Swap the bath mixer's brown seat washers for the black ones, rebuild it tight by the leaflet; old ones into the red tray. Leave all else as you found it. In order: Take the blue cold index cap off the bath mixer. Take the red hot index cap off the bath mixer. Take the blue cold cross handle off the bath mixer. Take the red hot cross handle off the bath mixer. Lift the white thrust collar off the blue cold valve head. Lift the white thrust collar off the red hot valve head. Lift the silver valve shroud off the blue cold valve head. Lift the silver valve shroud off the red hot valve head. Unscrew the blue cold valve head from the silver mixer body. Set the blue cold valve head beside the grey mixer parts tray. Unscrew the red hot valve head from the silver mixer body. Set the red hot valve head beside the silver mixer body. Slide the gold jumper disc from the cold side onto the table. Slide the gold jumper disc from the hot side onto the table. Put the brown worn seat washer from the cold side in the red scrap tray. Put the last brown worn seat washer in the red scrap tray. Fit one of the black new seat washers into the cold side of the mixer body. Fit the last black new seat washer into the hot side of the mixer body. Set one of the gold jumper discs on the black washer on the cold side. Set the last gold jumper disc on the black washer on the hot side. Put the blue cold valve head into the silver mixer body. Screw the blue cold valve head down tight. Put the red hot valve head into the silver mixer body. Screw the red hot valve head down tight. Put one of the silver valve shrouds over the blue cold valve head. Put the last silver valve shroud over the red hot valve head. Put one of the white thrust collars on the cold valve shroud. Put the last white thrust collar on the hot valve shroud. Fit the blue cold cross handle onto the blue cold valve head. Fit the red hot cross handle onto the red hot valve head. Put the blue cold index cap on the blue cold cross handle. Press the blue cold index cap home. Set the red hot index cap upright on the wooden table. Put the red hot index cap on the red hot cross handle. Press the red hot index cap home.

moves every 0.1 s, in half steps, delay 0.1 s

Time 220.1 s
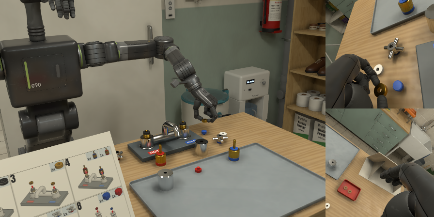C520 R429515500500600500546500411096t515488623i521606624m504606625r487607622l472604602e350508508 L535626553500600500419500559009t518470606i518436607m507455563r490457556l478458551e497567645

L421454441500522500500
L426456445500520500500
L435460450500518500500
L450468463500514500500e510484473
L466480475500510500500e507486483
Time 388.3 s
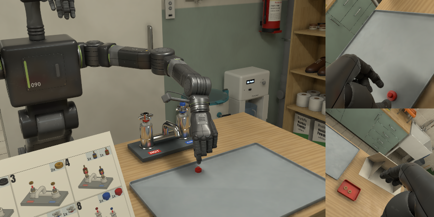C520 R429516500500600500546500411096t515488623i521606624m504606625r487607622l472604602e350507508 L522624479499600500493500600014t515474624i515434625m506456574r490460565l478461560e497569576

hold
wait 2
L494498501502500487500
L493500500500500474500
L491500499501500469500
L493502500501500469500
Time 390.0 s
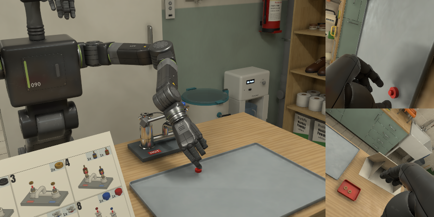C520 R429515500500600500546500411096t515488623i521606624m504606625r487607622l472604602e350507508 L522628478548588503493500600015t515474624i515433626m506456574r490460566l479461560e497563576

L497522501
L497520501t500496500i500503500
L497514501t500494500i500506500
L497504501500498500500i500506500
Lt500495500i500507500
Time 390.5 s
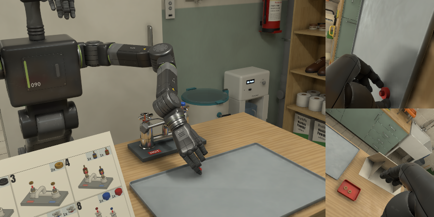C520 R429515500500600500546500411096t515488623i521606624m504606625r487607622l472604602e350507508 L522633478548587503493500600010t515470625i515435626m506456574r490460566l479461560e496566575

Lt500499500i500504499
Lt500495498i501508497m500500499r500500499l500500499
Lt501490497i502511496m500500497r500500497l501500497
Lt502487496i502512496
Lm500500497r500500497l501499497
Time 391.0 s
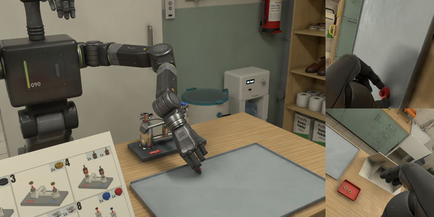C520 R429516500500600500546500411096t515488623i521606624m504606625r487607622l472604602e350507508 L522633478548588504492501600007t514469624i515438625m506456572r490460564l479461558e496566575

L498496503m500500497r500500497l501500497
L498492503m500500497r500500497l500500498
L499484502m500500497r500500497l500500498
L499476502500502500500t501492498i501508498m500500497r500499497l500500498
L497468501t501495499i501505499m500500497l500499498
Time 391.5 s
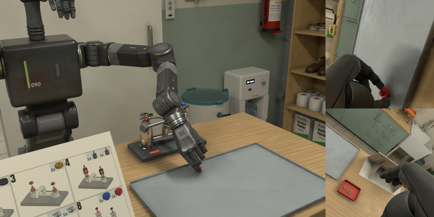C520 R429516500500600500546500411096t515488623i521606624m504606625r487607622l472604602e350507508 L522632478548588504492500600007t515469624i515438625m506456568r490460560l479461554e496566575

L496464502r500498499l500499499e501476503
L497464501t500495499l500499500e500480500
L497470501m500500501r499499501e501486503
hold
L499492502
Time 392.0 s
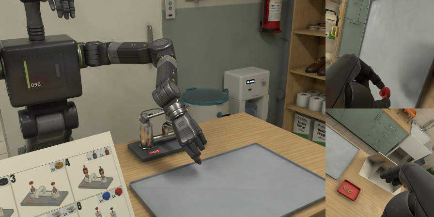C520 R429516500500600500546500411096t515488623i521606624m504606625r487607622l472604602e350507509 L522624478548588503493500600008t515470624i516438626m506456566r490458559l478459553e497561576

hold
hold
hold
L492498502
L483498503
L472496506
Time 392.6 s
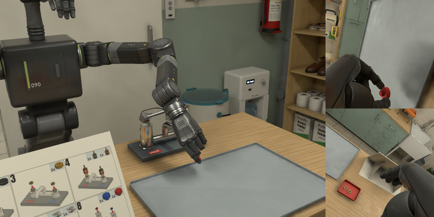C520 R429515500500600500546500411096t515488623i521606624m504606625r487607622l472604602e350507509 L521624478548588504493500600008t515470624i516438626m506456567r490458559l478459553e497561576

L462496506501498503500
L452496507500492512500
L445496507498486521500
L439494510496484524500
L430496512496484524500
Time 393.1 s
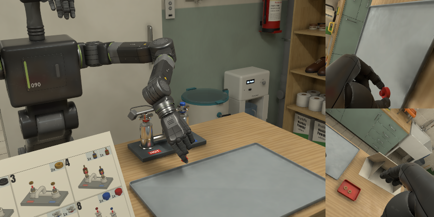C520 R429515500500600500546500411096t515488623i521606624m504606625r487607622l472604602e350507509 L510624479539592506486500599008t515470624i516438626m506456567r490458559l478459553e497561577

L424496514495484526500e501494503
L419496514495484526500
L418494516495484526500
L414498515495484526500t501494499l500500501
L415498516494484524500
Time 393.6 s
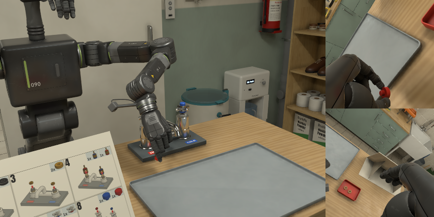C520 R429516500500600500546500411096t515488623i521606624m504606625r487607622l472604602e350507508 L489624483517599505472500596008t515469624i516438626m506456567r490458559l478459553e497560578

L415498516492484523500
L417498517492484523500e499506497
L421498515492484523500e497504493
L424498514492484523500
L429498513490484522500
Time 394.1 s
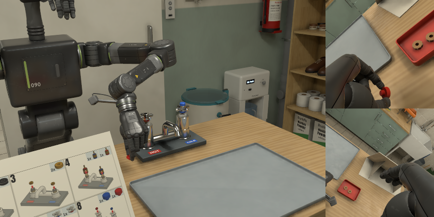C520 R429516500500600500546500411096t515488623i521606624m504606625r487607622l472604602e350507509 L467624486495600498458500591008t515469625i516437626m506456567r490458559l478459554e498562578

L435498515487484523500
L444498513487484523500
L454500513487484523500
L463500509489484521500
L476500508487484520500
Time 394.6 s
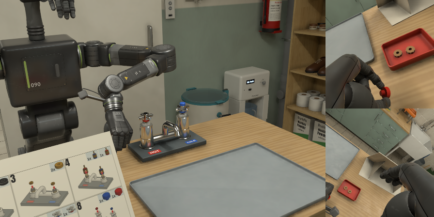C520 R429515500500600500546500411096t515488623i521606624m504606625r487607622l472604602e350507509 L452624488477596485445500584008t515469625i516437626m506456567r490458559l478459554e498567579

L486498507486484522500
L494500506484484521500
L499500504485484519500e508520524
L499502504484484518500
L499500504482484520500
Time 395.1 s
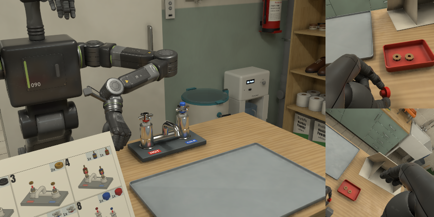C520 R429516500500600500546500411096t515488623i521606624m504606625r487607622l472604602e350507509 L450624489464588468434500575008t515469625i516437626m506456567r490458559l478459554e500573584

L498500506482484520500
L498500506482484517500
L498502506482484517500
L498504503483484515500
L499512502489490510500e498520511
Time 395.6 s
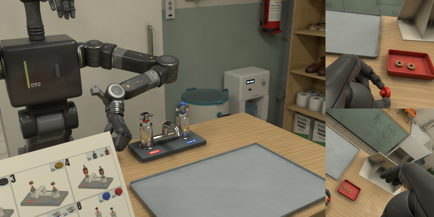C520 R429515500500600500546500411096t515488623i521606624m504606625r487607622l472604602e350507509 L450624489457574449423500564008t515469625i516437626m506456567r490458559l478459554e501581590

L496522502495496504500e498514503
L497532501
L497536501
L497528501
L499518502
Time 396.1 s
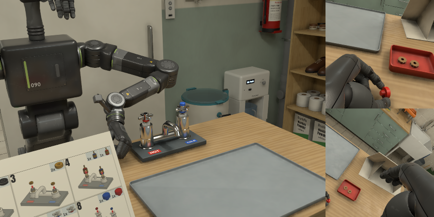C520 R429516499500600500546500411096t515488623i521606624m504606625r487607622l472604602e350507509 L450632489456571445421500562008t515469625i516437626m506456567r490458559l478459554e500586592

L497510501
L497506501
L497502501
Lt501495499i500504499
Lt500498500i500501500
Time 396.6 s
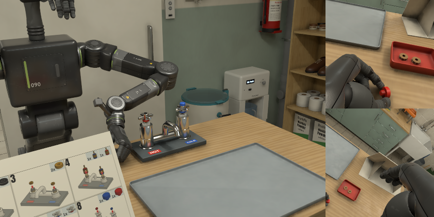C520 R429515500500600500546500411096t515488623i521606624m504606625r487607622l472604602e350507509 L450634489456571445421500562008t515469625i516437626m506456567r490458559l478459554e499588592

Lt500501500i500499500
Lt500501500i500499500
Lt500502500i500498500
Lt500503500i500498500
Lt500505500i500495500m500500501r500500501l500500501
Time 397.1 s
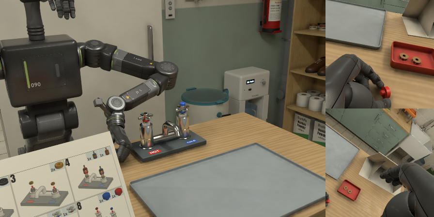C520 R429516500500600500546500411096t515488623i521606624m504606625r487607622l472604602e350507509 L450634489456571445421500562011t515471625i516435626m506456567r490458559l478459554e499588592

Lt500508500i500492500m500500502r500500502l500500502
Lm500499503l500500503
Lm500499503r500500502l500500502
Lm500501505r500500502l501500502
Lr500500502
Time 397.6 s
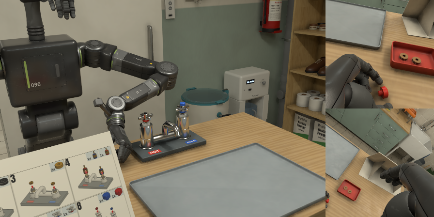C520 R429516500500600500546500411096t515488623i521606624m504606625r487607622l472604602e350507509 L450634489456571445421500562023t515479625i516427626m506455570r490458562l478459557e499588592

Lm500500502r500500502
Lm500500501l500501501
Lm500500501
Lr500501501
Ll501500501
Lr500501501
Lr500501501l501500501
hold
L497496501506500494500
L497492498516500487500
L493488496523502479500
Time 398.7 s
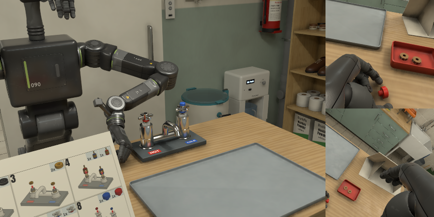C520 R429516500500600500546500411096t515488623i521606624m504606625r487607622l472604602e350507509 L450634489457572446421500562023t515480625i516427626m506456574r490460566l479461560e499588591

L493488496527502477500e490460446
L493488496528500475500
L493488496528500475500
L493488496527500477500
L495488497527500477500
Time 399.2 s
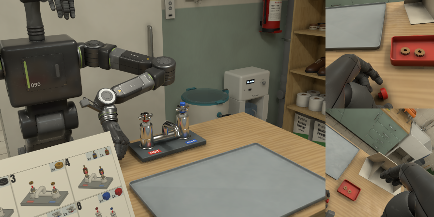C520 R429516499500600500546500411096t515488623i521606624m504606625r487607622l472604602e350507509 L450633489472589465422500562023t515480625i516427626m506456574r490460566l479461560e497579578

L493492496528502475500
L493494496528502475500e470468444
L494494494527500477500
L494494494527500477500
L492496495530500476500
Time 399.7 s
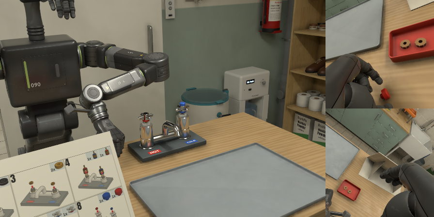C520 R429515500500600500546500411096t515488623i521606624m504606625r487607622l472604602e350507509 L450631488491599488422501563023t515480625i516427626m506456574r490460566l479461560e490572565

L493498496527500477500
L493498496527500477500
L493498496527502477500
L493498496527502477500
L493500496525500476500
